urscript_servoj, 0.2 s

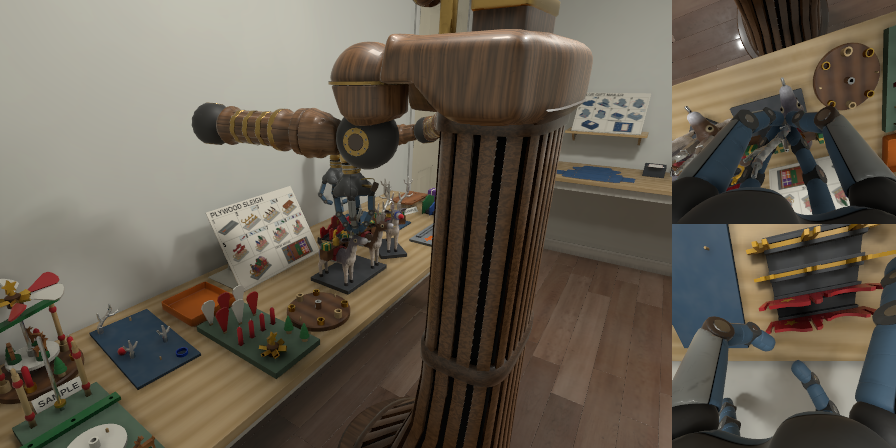R joints 58 78 -97 75 80 -80 -26, 745 -504 123, 0 0 -100, 71 71 0, 40, tips 0 -30 163, 146 0 158, 0 29 163, -144 0 159. L joints 11 92 -102 129 91 -78 56, 340 -85 231, -12 3 -99, -47 88 8, 11, tips 0 17 178, 15 1 179, 1 -13 178, -15 -1 180. Torso joints 387. Base. Camera -370 929 711, 58 -74 -35, -79 -61 -2
servoj([1.0208, 1.3662, -1.6990, 1.3167, 1.3990, -1.3979, -0.4600]) # right
rq_move(203) # right
set_thumb([0.000, -0.030, 0.163]) # right
set_index([0.146, 0.000, 0.158]) # right
set_middle([0.000, 0.029, 0.163]) # right
set_ring([-0.144, 0.000, 0.159]) # right
servoj([0.1886, 1.6046, -1.7756, 2.2540, 1.5856, -1.3582, 0.9769]) # left
rq_move(241) # left
set_thumb([0.000, 0.017, 0.178]) # left
set_index([0.015, 0.001, 0.179]) # left
set_middle([0.001, -0.013, 0.178]) # left
set_ring([-0.015, -0.001, 0.180]) # left
set_torso([0.387])
set_base([0.000, 0.000, 0.0000])

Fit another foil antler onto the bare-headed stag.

set_ring([-0.147, 0.000, 0.158]) # right
servoj([0.1897, 1.6073, -1.7783, 2.2688, 1.5635, -1.3554, 1.0378]) # left
rq_move(229) # left
set_thumb([0.000, 0.024, 0.177]) # left
set_index([0.023, -0.001, 0.178]) # left
set_middle([0.000, -0.021, 0.177]) # left
set_ring([-0.022, 0.001, 0.179]) # left
set_base([0.000, 0.000, 0.0004])
